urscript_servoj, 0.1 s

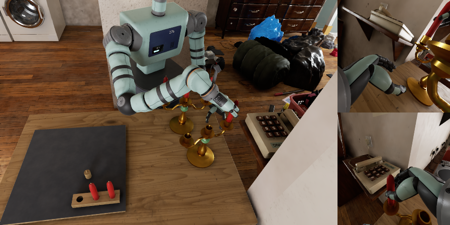R joints 61 32 -22 97 74 -89 97, 600 -53 250, 8 68 -73, 99 -12 -1, 12, tips 13 25 104, 18 50 105, 4 51 105. L joints 16 9 -30 108 0 -42 114, 513 -6 64, 45 -84 -29, -88 -47 0, 53, tips 13 -6 104, 18 -71 106, 3 -72 106. Torso joints 257. Base. Camera 884 -623 790, -53 47 -71, 61 79 7
servoj([1.0636, 0.5628, -0.3847, 1.6969, 1.2867, -1.5542, 1.6879]) # right
rq_move(216) # right
set_thumb([0.013, 0.025, 0.104]) # right
set_index([0.018, 0.050, 0.105]) # right
set_middle([0.004, 0.051, 0.105]) # right
servoj([0.2787, 0.1584, -0.5241, 1.8776, -0.0050, -0.7372, 1.9868]) # left
rq_move(89) # left
set_thumb([0.013, -0.006, 0.104]) # left
set_index([0.018, -0.071, 0.106]) # left
set_middle([0.003, -0.072, 0.106]) # left
set_torso([0.257])
set_base([0.000, 0.000, 0.0000])

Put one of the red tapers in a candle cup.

servoj([1.0555, 0.5604, -0.3861, 1.6959, 1.2792, -1.5454, 1.6812]) # right
rq_move(255) # right
set_thumb([0.013, 0.033, 0.102]) # right
set_index([0.018, 0.045, 0.104]) # right
set_middle([0.004, 0.048, 0.104]) # right
rq_move(86) # left
set_index([0.018, -0.072, 0.106]) # left
set_base([0.000, 0.000, 0.0001])
